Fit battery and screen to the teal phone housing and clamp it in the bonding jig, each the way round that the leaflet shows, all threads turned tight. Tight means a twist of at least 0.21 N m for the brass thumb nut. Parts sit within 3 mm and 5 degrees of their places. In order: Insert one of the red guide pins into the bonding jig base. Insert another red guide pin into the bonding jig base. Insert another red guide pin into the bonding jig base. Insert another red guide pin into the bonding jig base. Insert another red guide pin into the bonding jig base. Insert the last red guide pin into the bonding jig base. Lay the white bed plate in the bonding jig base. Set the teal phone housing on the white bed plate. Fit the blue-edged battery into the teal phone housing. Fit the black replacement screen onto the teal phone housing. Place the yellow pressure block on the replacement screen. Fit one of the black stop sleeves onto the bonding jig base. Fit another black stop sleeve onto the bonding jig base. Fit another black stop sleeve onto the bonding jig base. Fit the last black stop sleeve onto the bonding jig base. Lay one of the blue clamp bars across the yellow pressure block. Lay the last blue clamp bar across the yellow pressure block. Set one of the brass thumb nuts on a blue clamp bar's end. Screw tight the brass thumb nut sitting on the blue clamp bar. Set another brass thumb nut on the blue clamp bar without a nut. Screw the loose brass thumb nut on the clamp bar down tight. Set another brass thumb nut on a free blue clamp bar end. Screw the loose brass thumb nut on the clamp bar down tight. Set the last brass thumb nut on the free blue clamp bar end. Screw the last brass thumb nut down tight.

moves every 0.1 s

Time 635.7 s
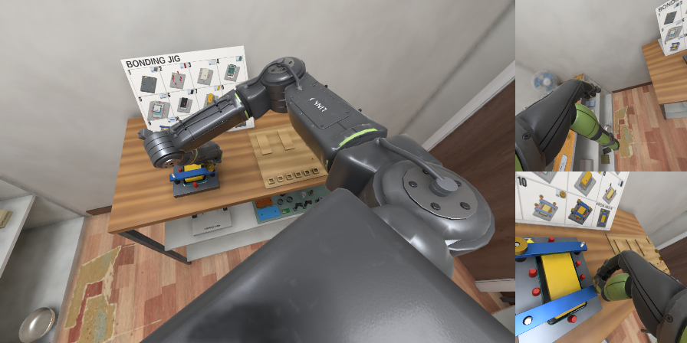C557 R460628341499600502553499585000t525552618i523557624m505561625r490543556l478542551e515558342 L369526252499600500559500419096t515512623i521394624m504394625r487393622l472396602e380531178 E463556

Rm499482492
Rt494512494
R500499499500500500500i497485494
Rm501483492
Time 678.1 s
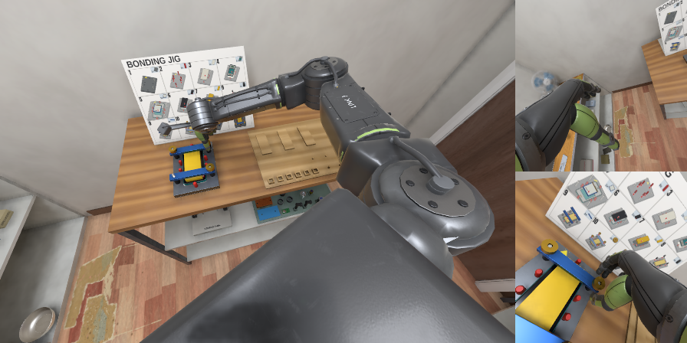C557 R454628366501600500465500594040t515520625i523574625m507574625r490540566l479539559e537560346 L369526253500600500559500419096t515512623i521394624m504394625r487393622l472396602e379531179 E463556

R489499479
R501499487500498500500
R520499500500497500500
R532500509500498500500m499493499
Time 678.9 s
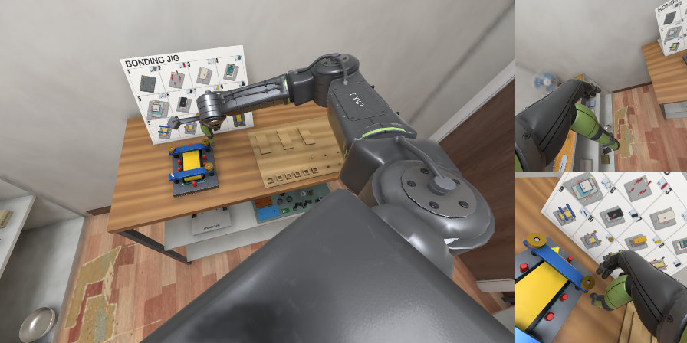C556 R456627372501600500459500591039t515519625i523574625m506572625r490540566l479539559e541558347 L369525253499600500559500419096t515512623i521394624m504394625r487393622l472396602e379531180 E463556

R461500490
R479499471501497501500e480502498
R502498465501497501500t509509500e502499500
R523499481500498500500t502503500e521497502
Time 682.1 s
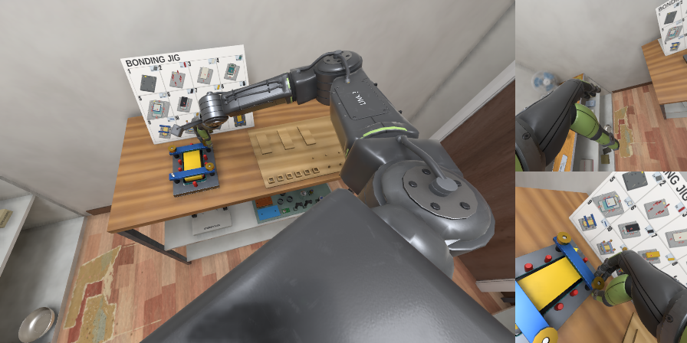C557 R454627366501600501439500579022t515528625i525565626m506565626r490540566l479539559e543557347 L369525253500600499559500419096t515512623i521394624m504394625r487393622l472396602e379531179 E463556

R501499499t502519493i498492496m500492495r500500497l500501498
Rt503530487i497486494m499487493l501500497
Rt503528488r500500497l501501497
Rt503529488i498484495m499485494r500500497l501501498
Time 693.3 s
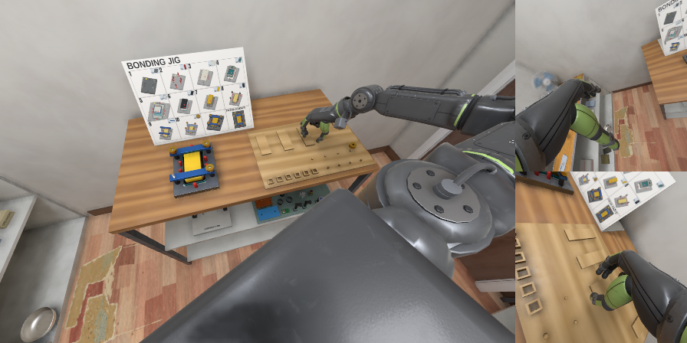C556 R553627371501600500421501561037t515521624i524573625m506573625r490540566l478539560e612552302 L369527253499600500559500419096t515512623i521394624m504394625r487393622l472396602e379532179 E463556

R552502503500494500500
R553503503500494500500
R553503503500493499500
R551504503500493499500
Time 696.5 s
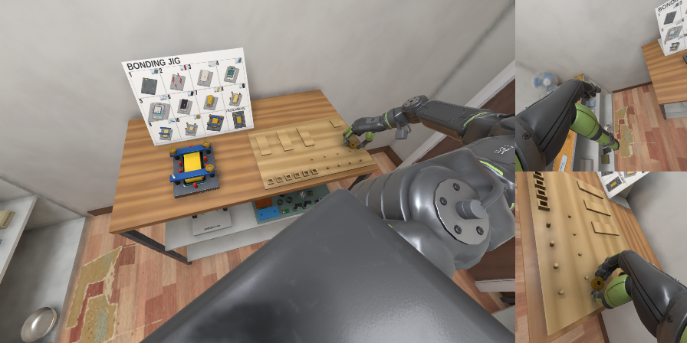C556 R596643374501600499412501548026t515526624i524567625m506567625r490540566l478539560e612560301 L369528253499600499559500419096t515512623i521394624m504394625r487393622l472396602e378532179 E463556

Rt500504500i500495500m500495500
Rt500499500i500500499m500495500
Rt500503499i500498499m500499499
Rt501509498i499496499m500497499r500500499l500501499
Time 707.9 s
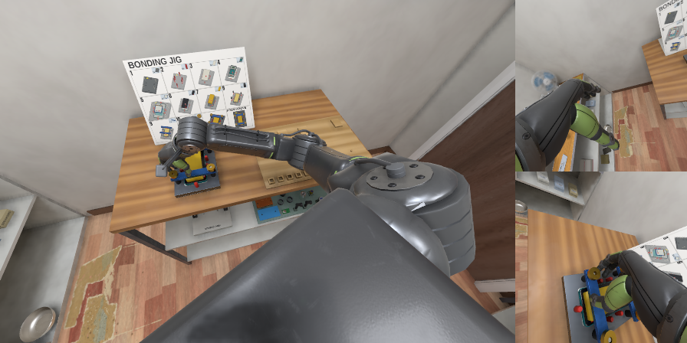C556 R438628335501600501409500541044t515518624i526581626m506575625r490540566l479540559e533599331 L369527253500600500559500419096t515512623i521394624m504394625r487393622l472396602e380532179 E463556

R468498502m499500500
R469499476m500502500
R488499464
R513498465t508506500i500501500
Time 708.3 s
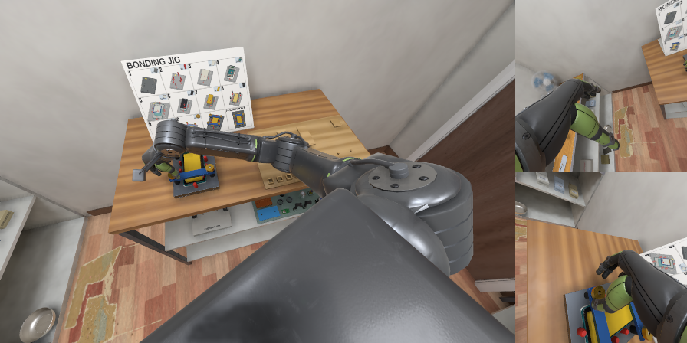C557 R427628329501600501409501541045t511514625i523574626m506574625r490540566l479539560e522599327 L369527253500600499559500419096t515512623i521394624m504394625r487393622l472396602e379532179 E463556

R528499485t506506499
R526500509t502501500
R519499525
R517501533t499499500m498494499
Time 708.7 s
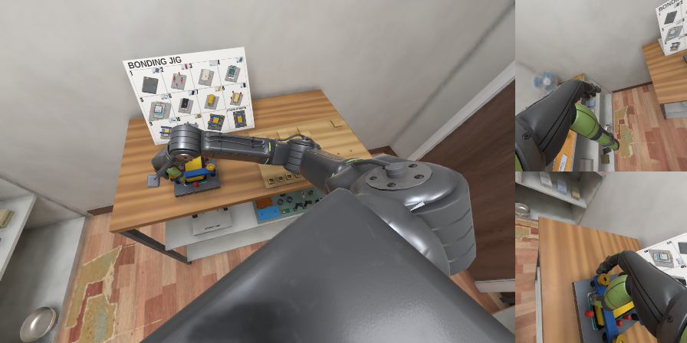C556 R435628328500600501409499541044t516520624i523575626m508582627r490540566l479539560e531601329 L369527253500600500559500419096t515512623i521394624m504394625r487393622l472396602e380532180 E463556

R506501529t499500500i500497499m498490498
R484500519i499491499m499496499
R468498500i500497500m499500500
R470499476m500501500
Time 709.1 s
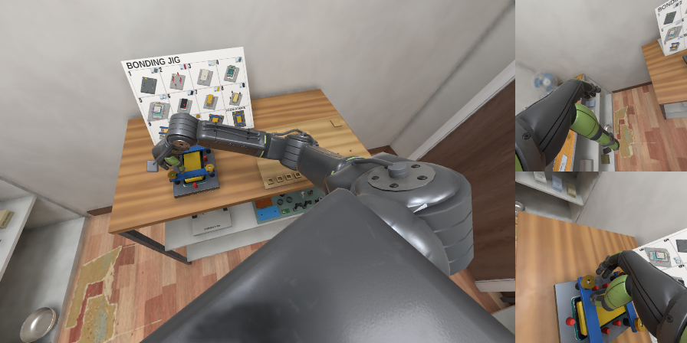C557 R430628337501600501409500541039t515519625i524573625m506573625r490540566l479539560e525598329 L369527253499600499559500419096t515512623i521394624m504394625r487393622l472396602e379532179 E463556

R488499464i500501500
R512498466t508506500e508507496
R528499485t505506500
R527500508t501502500
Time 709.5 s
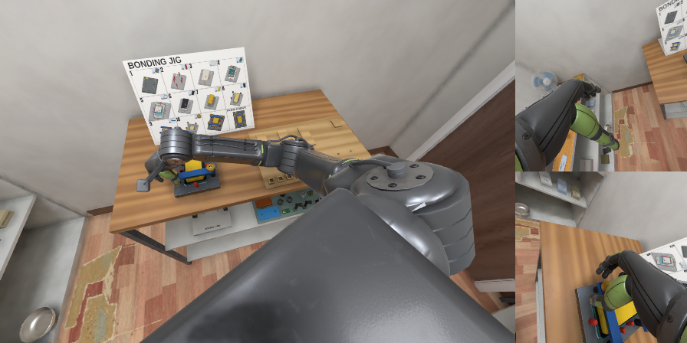C556 R431628326501600502409500541041t515519624i524574625m506574625r490540566l479539560e527601328 L369527253500600500559500419096t515512623i521394624m504394625r487393622l472396602e380532179 E463556

R519500524
R517501532t499500500
R506501528m499491499
R484500520i498492500
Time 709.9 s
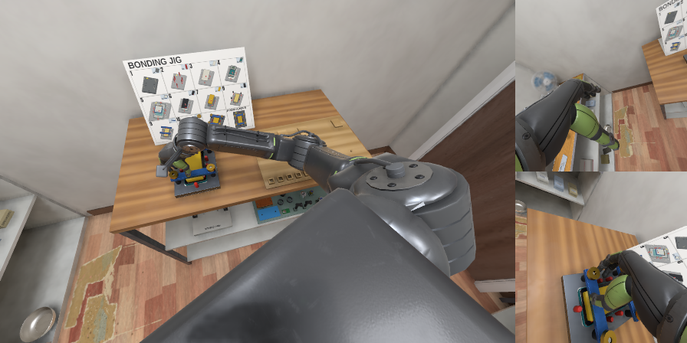C556 R437629336501600501409500541041t515520625i524577625m506574625r490540566l479539560e533599330 L369527253500600499559500419096t515512623i521394624m504394625r487393622l472396602e380532179 E463556

R468498501m500499500
R470499476i500499500m500501500
R488499464
R513498465t509506500
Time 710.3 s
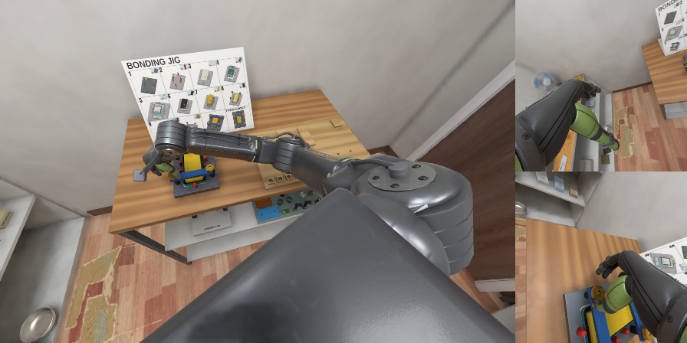C557 R427629330501600501409501541045t510514625i524574625m506574625r490540566l479539560e522600327 L369527253500600499559500419096t515512623i521394624m504394625r487393622l472396602e379532179 E463556

R528499484
R527500508t501501500
R519499524
R517501532m499493499
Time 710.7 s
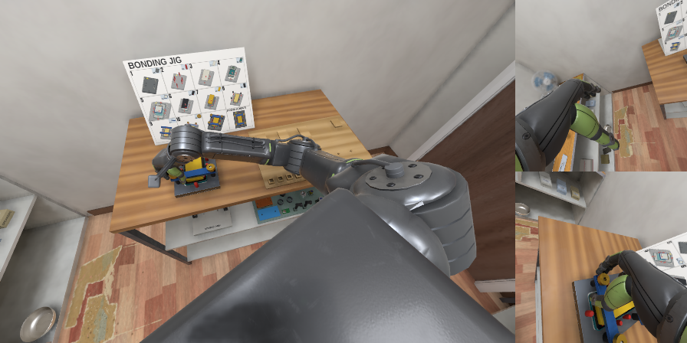C556 R436628330500600501409499540045t515519624i525576626m507583626r490540566l479539560e531601329 L369527253500600500559500419096t515512623i521394624m504394625r487393622l472396602e380532179 E463556

R506501529m499490499e505491508
R484500520i497492499
R468498501m500499500
R469499476m500501500
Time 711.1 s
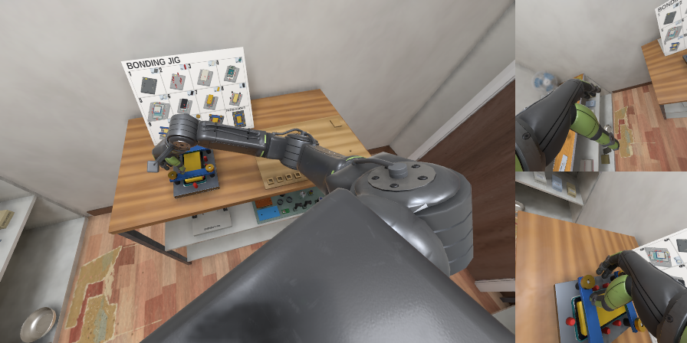C557 R432629338501600501409500541040t515519625i524574625m506573625r490540566l479539560e525598329 L369527253499600499559500419096t515512623i521394624m504394625r487393622l472396602e379532179 E463556

R488499464i500501500
R513498465t508506500
R528499485t505507500
R527500508t501502500
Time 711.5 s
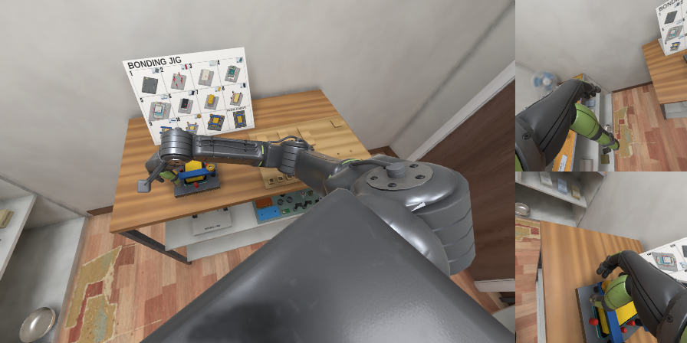C556 R431629326501600502409500541041t515518624i523574625m506574625r490540566l479539560e527601327 L369528253500600500559500419096t515512623i521394624m504394625r487393622l472396602e380532179 E463556

R519499524
R517501532
R506501529i500497500m498490498
R484500519i499491500
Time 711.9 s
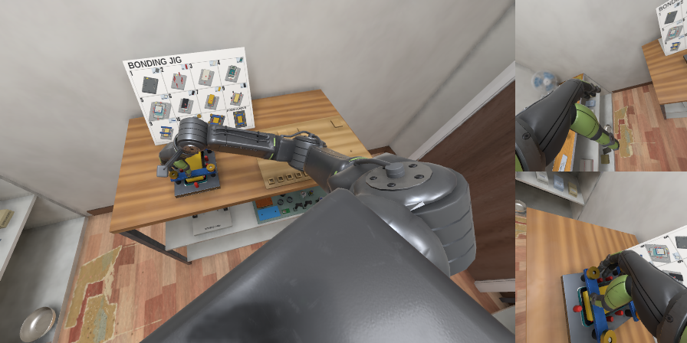C556 R438629336501600501409500541041t515520625i524577625m506574625r490540566l479539560e533600330 L369527253500600499559500419096t515512623i521394624m504394625r487393622l472396602e380532179 E463556

R467498500i500497500m500499500
R469499476m501501500e467499493
R487499471i500501500
R509498485t508506500m500501500
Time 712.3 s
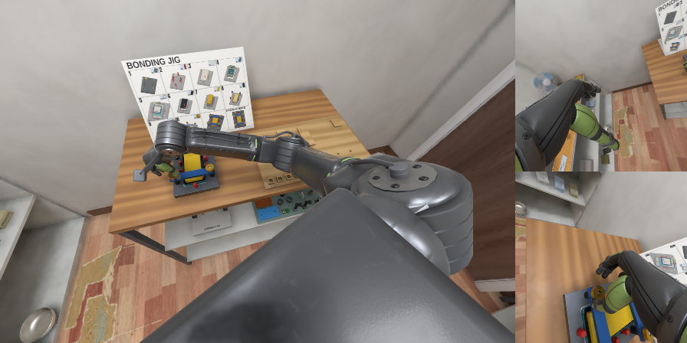C557 R427629331501600501409501541047t511512625i524574625m507574625r490540566l479539560e522599328 L369527253500600499559500419096t515512623i521394624m504394625r487393622l472396602e379532179 E463556

R521499503t507509499
R516500506t502503500
R506499502t500501500
Rt499499500
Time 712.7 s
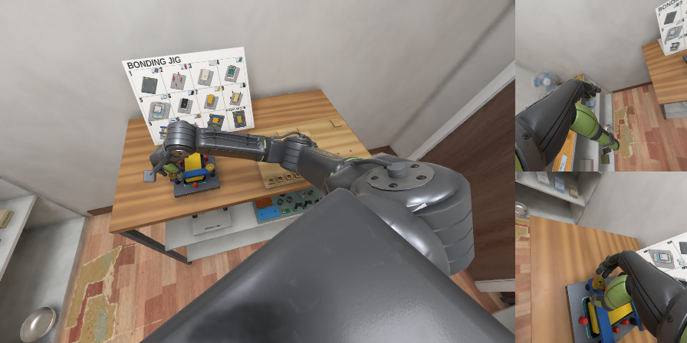C556 R432629332501600501409500541039t516520624i524574625m506574625r490540566l479539560e527600329 L369527253499600499559500419096t515512623i521394624m504394625r487393622l472396602e379532179 E463556

Rt499499500
hold
R502499498
R504498487
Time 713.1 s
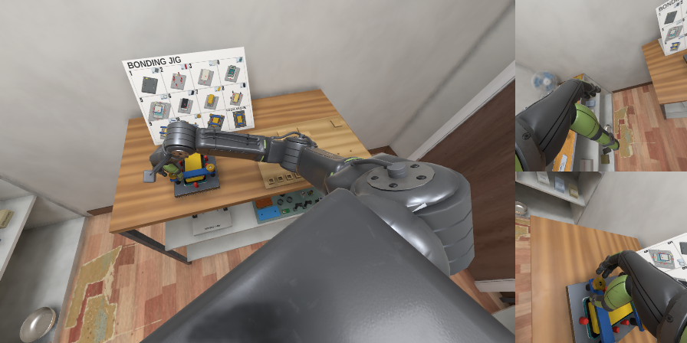C556 R432629331501600501409500541040t515519624i524574625m506574625r490540566l479539560e527600329 L369527253500600500559500419096t515512623i521394624m504394625r487393622l472396602e380532179 E463556

R506498477
R510498490
R514499513
R516500528m500494499
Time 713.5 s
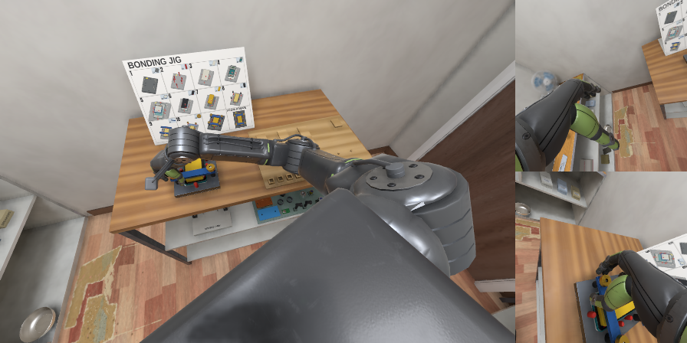C556 R435628328500600501409500541044t515519624i524574625m507582626r490540566l479539560e530601329 L369527253500600500559500419096t515512623i521394624m504394625r487393622l472396602e380532179 E463556

R514501532m499490498
R496500526m499491498
R474499513i498492499m500499500
R467498488i499498500
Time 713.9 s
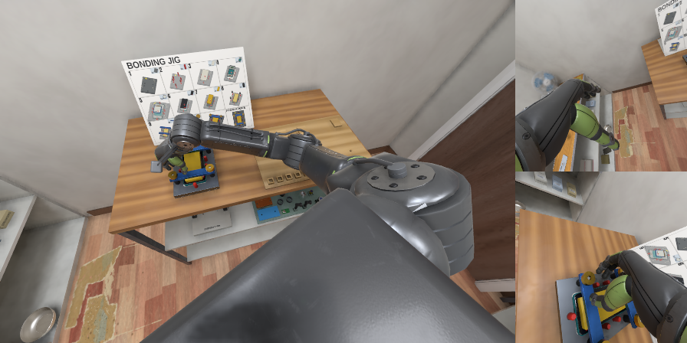C557 R434629337501600501409500541039t515519624i524575625m506572624r490540566l479539560e527598330 L369527253499600499559500419096t515512623i521394624m504394625r487393622l472396602e379532179 E463556

R476499467m500502501
R500498463i500501500
R523498473t508510500m500501500e517507499
R530500498t502503500
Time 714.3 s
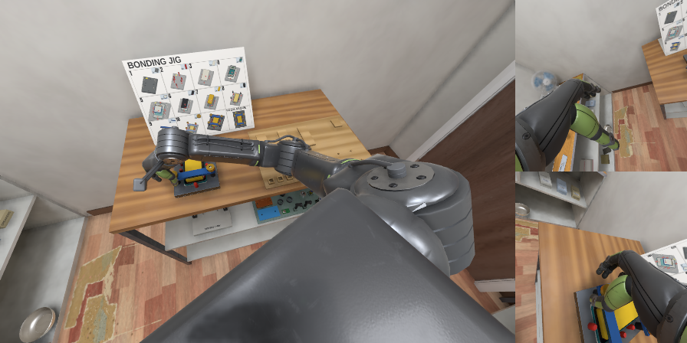C556 R431629326501600502409500541040t515519624i523574625m506574625r490540566l479539560e525601327 L369527253500600500559500419096t515512623i521394624m504394625r487393622l472396602e380532179 E463556

R523500518
R517500529
R514501532m498491499
R496501525i499494500m499492499
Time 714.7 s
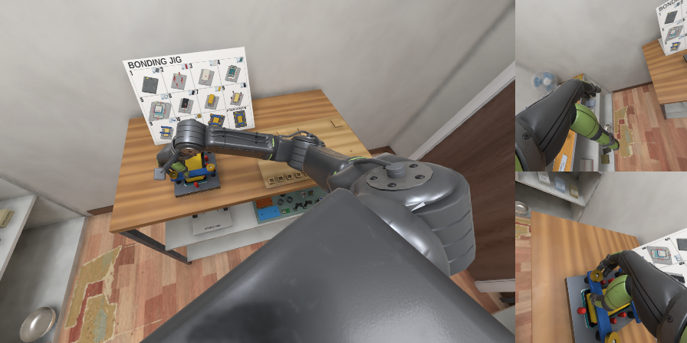C556 R438629335501600501409500541043t515519624i524580626m507575625r490540566l479539560e533599330 L369527253500600500559500419096t515512623i521394624m504394625r487393622l472396602e380532179 E463556

R474499512i499492500m500498500
R467498488i500498500m500501500
R476498468
R500498463i500501500
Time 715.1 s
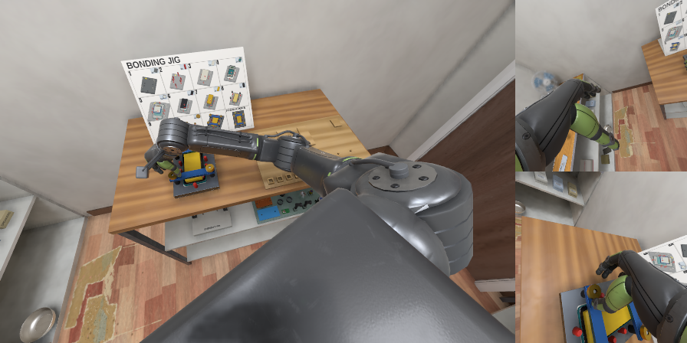C557 R427629332502600501409501541048t508511624i524573625m506574625r490540566l479539560e522599328 L369527253499600499559500419096t515512623i521394624m504394625r487393622l472396602e379532179 E463556

R522498472t508510500
R530500497t502504500
R523500518t500501500
R517500530e518491510
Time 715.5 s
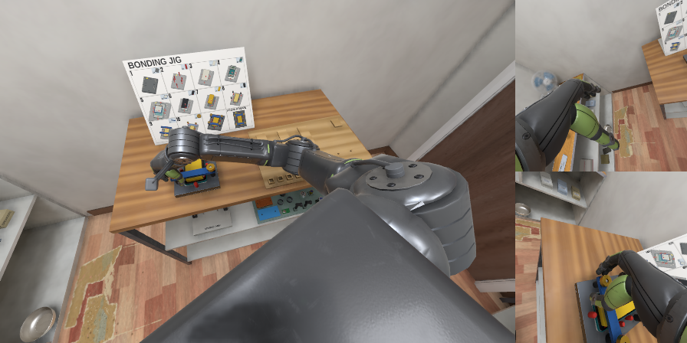C556 R435629328500600501409499541043t516520624i524574625m508582627r490540566l479539560e530601328 L369527253500600500559500419096t515512623i521394624m504394625r487393622l472396602e380532180 E463556

R514501532m498491498
R496500525m499492498
R473499512i498493499m500498500
R467498488i500498500m500501501
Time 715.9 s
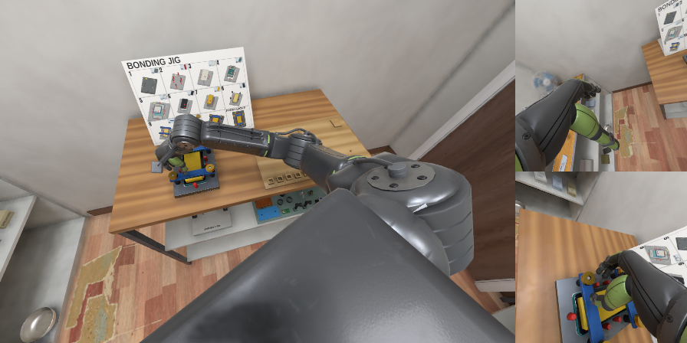C557 R432629338501600501409500541039t515520624i524574625m506573625r490540566l479539560e527598330 L369527253499600499559500419096t515512623i521394624m504394625r487393622l472396602e379532179 E463556

R476499467i501500500
R501499463t504502500i500501500m500501500
R522498471t510509500i500501500
R530500497t503504500
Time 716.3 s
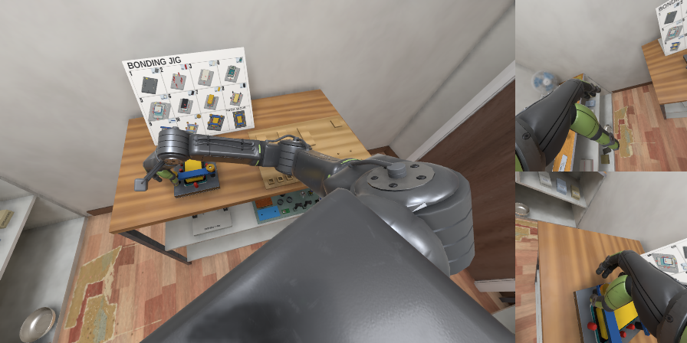C556 R431629326501600502409500541041t515519624i524574625m506574625r490540566l479539560e526601327 L369528253500600500559500419096t515512623i521394624m504394625r487393622l472396602e380532179 E463556

R523500518t501501500
R517500530t499500500
R514501532m498491498
R496500524m499493499
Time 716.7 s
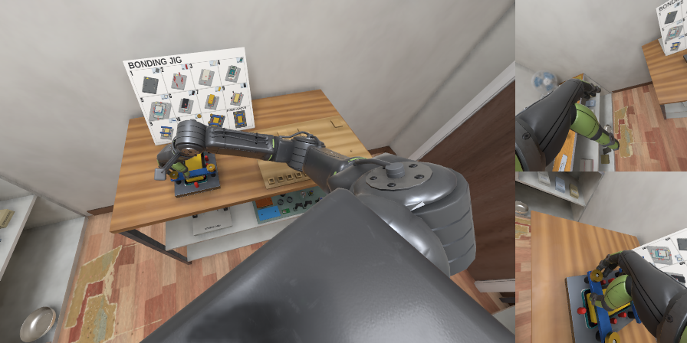C556 R438629335501600501409500541043t515520624i525580626m506575625r490540566l479539560e533600330 L369527253500600500559500419096t515512623i521394624m504394625r487393622l472396602e380532179 E463556

R473499511i498493499m500498500
R467498488i500498500m500501500
R476499468e474502492
R501498463t504502500i500501500
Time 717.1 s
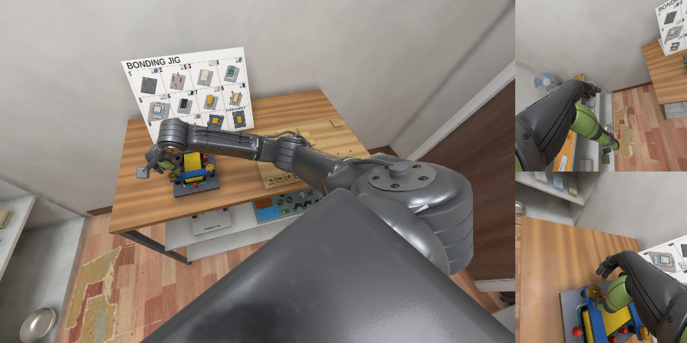C557 R428630334502600501409501541044t506515624i524574625m506574625r490540566l479539560e522599328 L369527253499600499559500419096t515512623i521394624m504394625r487393622l472396602e379532179 E463556

R522497470t513509501
R529500496t504504500
R523500517t501501500
R517500530
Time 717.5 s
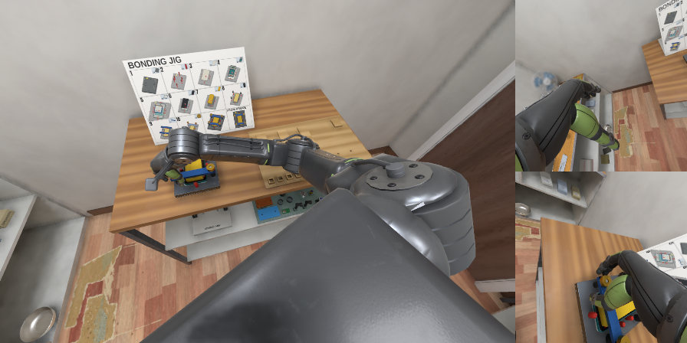C556 R435629328500600501408499540044t516520624i523574625m508582626r490540566l479539560e530601329 L369527253500600500559500419096t515512623i521394624m504394625r487393622l472396602e380532180 E463556

R514501533m499491499
R497500528500502499500i498496500m500490499
R474499512t499500500i499493500m500498500
R467498488i500498500
